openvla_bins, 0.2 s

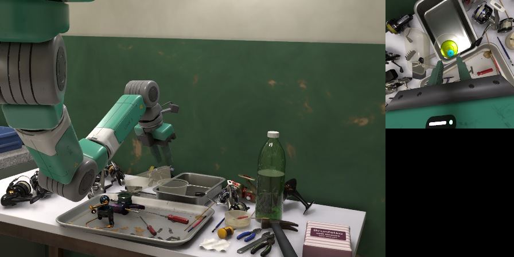R -86 93 1441, 23 84 49, 78 14 -60, 33. Camera 1236, 3 -98 -17

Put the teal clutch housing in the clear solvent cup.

124 116 116 135 129 123 75
